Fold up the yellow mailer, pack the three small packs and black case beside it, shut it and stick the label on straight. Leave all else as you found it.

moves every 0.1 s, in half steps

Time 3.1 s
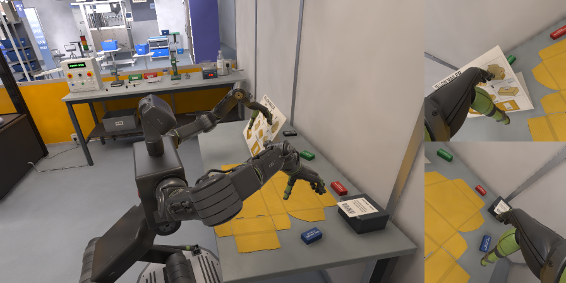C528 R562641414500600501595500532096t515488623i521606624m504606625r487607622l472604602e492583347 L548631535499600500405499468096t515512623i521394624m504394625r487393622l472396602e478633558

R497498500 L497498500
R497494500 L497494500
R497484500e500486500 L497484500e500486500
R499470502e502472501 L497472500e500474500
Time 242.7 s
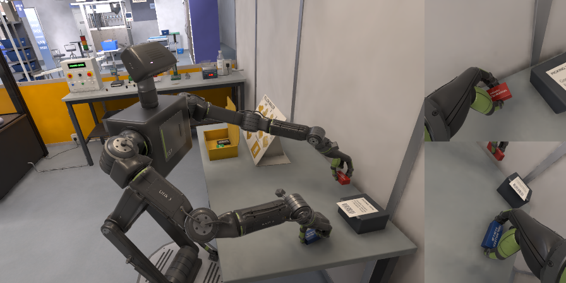C528 R573681404500600500591500541064t515507624i524585626m506586625r490540566l478539560e478629372 L626668466505596472401500484030t515477624i524432626m506431625r490457556l478458551e532616514

Rt503539492i498483498m499484496
R497494500t503540492i498482499m499483497r500500497
R497470500t503541491i498478498m499480496r500500497l501500497
R498440499
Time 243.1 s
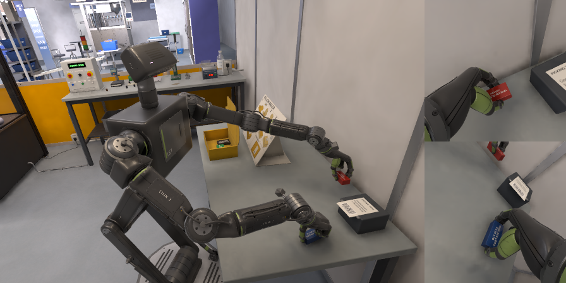C528 R573680404500600500591500541062t515509625i523586625m506586625r490540562l479539556e478629372 L626668466505596472401500484030t515477624i524432626m506431625r490457556l478458551e532616514

R500424500i499478497r500500497e509468482
R499426502t503541490r500500497l500500498
R497454500
R497480497
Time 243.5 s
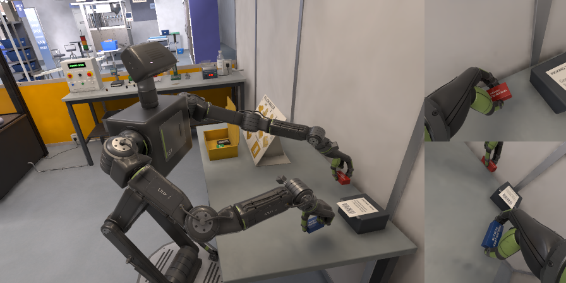C528 R573667404500600500591500541062t515509625i524585625m506586625r490540559l479539553e480624368 L626668466505596472401500484030t515477624i524432626m506431625r490457556l478458551e532616514

Rr500501498l500501498
hold
hold
R497496500r499501499l500501499
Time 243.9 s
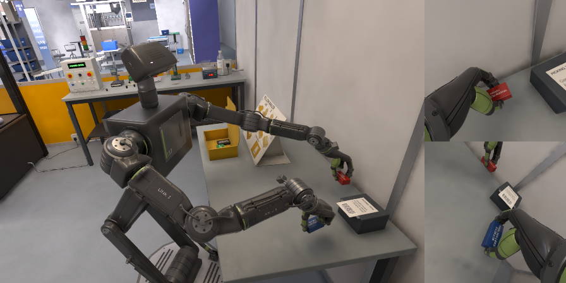C528 R573666404500600500591500541062t515509625i524585625m506586625r491541557l479540552e480624368 L626668466505596472401500484030t515477624i524432626m506431625r490457556l478458551e532616514

R477484494500506500500 L482476493503506500500
R439462484500514500500 L459442484506516499500
R409446472500520500500r500502499l500501500 L439416476508524499500t503472491i497516495m500515494
R397442471500522500500 L432408473508526499500t503468489i497518494m500516493
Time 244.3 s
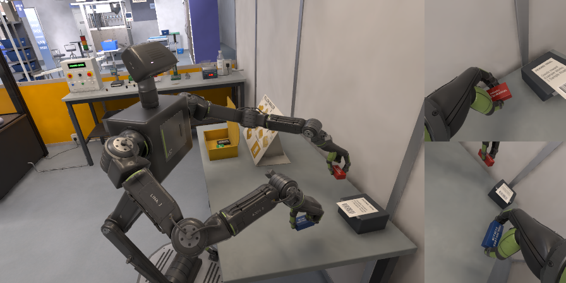C528 R563660401500600500594500533062t515509625i524585625m506586625r490542556l478541551e472625359 L619658464502597476400501494030t515477624i524432626m506431625r490457556l478458551e532615522

R399442472500522500500 L432408473507528501500t504465486i497520493m500518492
R403444473500522500500 L435412473509528502500t504463485e505466522
R405444472500522503500 L436414474509526502500e507462516
R403444473500520503500 L436412474508526499500
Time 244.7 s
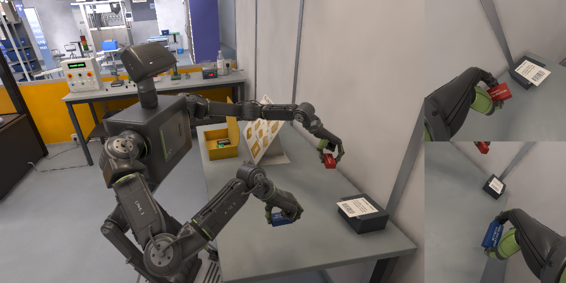C528 R539647394501600500599499515062t515509625i524585625m506586625r490543556l478542551e459625347 L603637458498598482401501515030t515476624i523432625m507432625r490457556l478458551e532608528

R401442473500520503500 L435410473508528499500
R401444473500522503500 L435410473508528499500
R422456478499518502500 L435410473508528499500
R463478488 L433412474508526499500
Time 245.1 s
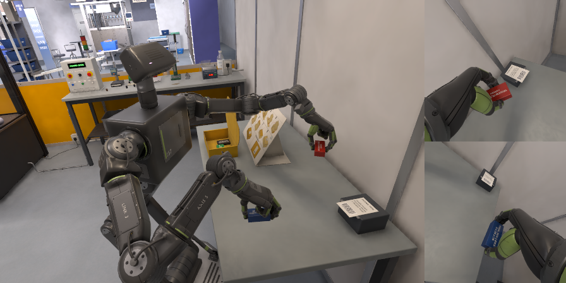C528 R521638390501600499600499502062t515509625i524585625m506586625r490543556l478542551e448621339 L590618452497599489406501535030t515476624i523432625m507432625r490457556l478458551e534601529

L436412474507526498500
L438412475507526498500
R499496502 L435412475507526498500e509450479
L433412474508526496500t503466488i498519494m499517493
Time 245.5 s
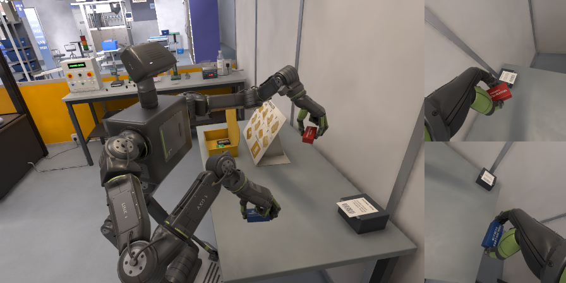C528 R521638389500600499600500502062t515509625i524585625m506586625r490543556l478542551e448621338 L578602447498600494413501550030t515476624i523432625m507432625r490457556l478458551e536592525

L435412475508526496500t504465487
L435412475508526496500t503472491i498516496m499514495
L448432481507520498500t503473492i498515496m499513495
L474466491503510500500
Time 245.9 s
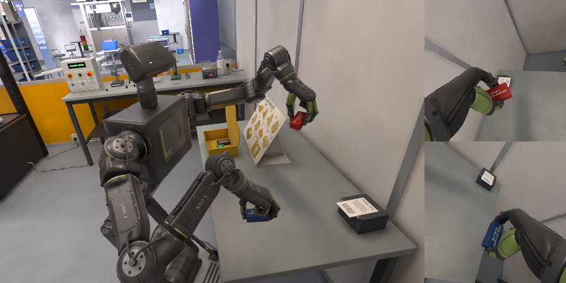C528 R521638389500600499600500502062t515509625i524585625m506586625r490543556l478542551e448621338 L565584442500600501424500565030t515477624i523432626m507432625r490457556l478458551e537582519

hold
hold
hold
hold
hold
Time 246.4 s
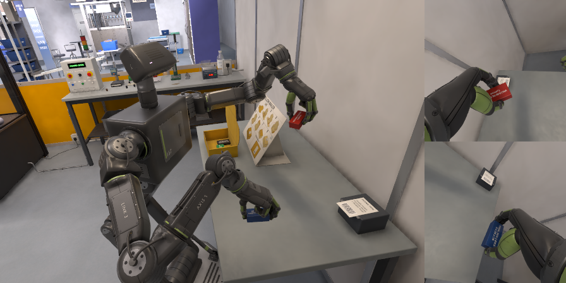C528 R521638389500600499600500502062t515509625i524585625m506586625r490543556l478542551e448621338 L565584442500600500424500565030t515477624i523432626m507432625r490457556l478458551e537581518

R497496503 L496498502
L497498503
R499496502
hold
hold
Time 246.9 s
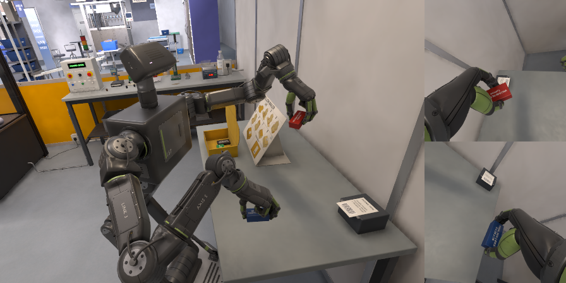C528 R521638389500600499600500502062t515509625i524585625m506586625r490543556l478542551e448621339 L565584442500600500424500565030t515477624i523432626m507432625r490457556l478458551e537581519

B498502502
B492509508
L496496505 B482519517
R496492512500500500500 B473528525
